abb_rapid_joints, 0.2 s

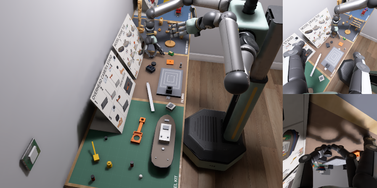R joints 83 32 -102 63 -66 31 -85, 594 -164 26, -18 47 -86, -88 -47 -7, 9, tips 0 -16 145, 23 90 138, 0 11 147, -23 91 139. L joints 118 78 -60 144 -67 29 -148, 390 158 460, 48 -60 -64, -83 -55 -11, 126, tips 0 76 145, 23 -74 147, 0 -74 147, -23 -74 147. Torso joints 718. Base. Camera 410 1374 1188, 12 -69 -72, -98 -18 1
T_ROB_R: MoveAbsJ [82.9,31.7,-102.5,63.1,-65.9,31.3,-85.1], vmax, fine, tool0;
T_ROB_R: g_MoveTo 9.0;
T_ROB_R: Set_thumb [0.0,-16.1,145.3];
T_ROB_R: Set_index [23.0,90.4,138.5];
T_ROB_R: Set_middle [0.0,10.6,147.2];
T_ROB_R: Set_ring [-23.0,90.6,138.5];
T_ROB_L: MoveAbsJ [118.3,77.7,-59.6,143.8,-67.3,28.7,-148.2], vmax, fine, tool0;
T_ROB_L: g_MoveTo 126.1;
T_ROB_L: Set_thumb [0.0,75.8,144.9];
T_ROB_L: Set_index [23.0,-74.1,146.5];
T_ROB_L: Set_middle [0.0,-74.1,146.5];
T_ROB_L: Set_ring [-23.0,-74.1,146.5];
Set_torso [718.5];
Set_base [0.0,0.0,0.0];

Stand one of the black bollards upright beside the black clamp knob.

T_ROB_R: MoveAbsJ [82.5,31.5,-102.5,62.9,-65.6,31.1,-85.1], vmax, fine, tool0;
T_ROB_R: g_MoveTo 0.0;
T_ROB_R: Set_thumb [0.0,-11.7,143.9];
T_ROB_R: Set_middle [0.0,4.4,144.9];
T_ROB_R: Set_ring [-23.0,91.5,137.7];
Set_base [0.0,-0.1,0.0];
